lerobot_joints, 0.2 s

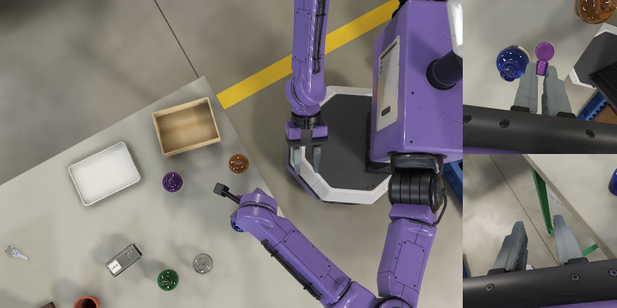R joints 123 9 64 118 -16 -7 131, 295 197 107, -14 81 -58, 98 17 0, 36. L joints 145 73 42 120 75 99 -29, 434 307 102, 6 -8 -99, -63 -78 2, 12. Torso joints 675. Camera 470 323 1265, 1 -12 -99, -100 -8 -1
{"right_j1.pos": 123.5, "right_j2.pos": 8.8, "right_j3.pos": 63.6, "right_j4.pos": 117.8, "right_j5.pos": -16.5, "right_j6.pos": -7.2, "right_j7.pos": 130.7, "right_grip.pos": 38, "left_j1.pos": 145.1, "left_j2.pos": 73.1, "left_j3.pos": 42.2, "left_j4.pos": 119.8, "left_j5.pos": 75.5, "left_j6.pos": 99.4, "left_j7.pos": -29.4, "left_grip.pos": 13, "t1.pos": 674.5}

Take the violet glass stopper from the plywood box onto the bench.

{"right_j1.pos": 123.5, "right_j2.pos": 8.8, "right_j3.pos": 63.5, "right_j4.pos": 117.7, "right_j5.pos": -16.5, "right_j6.pos": -7.3, "right_j7.pos": 130.7, "right_grip.pos": 38, "left_j1.pos": 152.5, "left_j2.pos": 89.7, "left_j3.pos": 36.3, "left_j4.pos": 125.5, "left_j5.pos": 63.7, "left_j6.pos": 110.7, "left_j7.pos": -59.2, "left_grip.pos": 0, "t1.pos": 674.4}
